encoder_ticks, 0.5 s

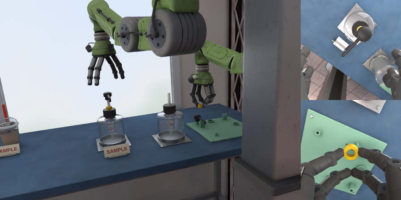R joints -11 5 33 67 130 134 117, 527 -108 126, 0 0 -100, 91 42 0, 19, tips 18 -17 147, 18 18 146, -18 7 143, -18 -7 142. L joints 15 -4 84 35 115 154 -130, 520 318 288, 0 0 -100, 65 -76 0, 126, tips 18 74 147, 18 -74 147, -18 -74 147, -18 74 147. Torso joints 847. Base. Camera -458 411 424, 94 -25 -24, -28 -96 -7
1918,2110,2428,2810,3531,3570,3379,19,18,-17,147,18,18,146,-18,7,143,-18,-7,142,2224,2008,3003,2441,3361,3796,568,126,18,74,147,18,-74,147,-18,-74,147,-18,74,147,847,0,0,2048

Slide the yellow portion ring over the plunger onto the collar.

1798,2127,2575,2727,3407,3735,3124,5,18,-8,143,18,5,141,-18,5,142,-18,-5,142,2224,2008,3003,2441,3361,3796,568,126,18,74,147,18,-74,147,-18,-74,147,-18,74,147,847,0,0,2048
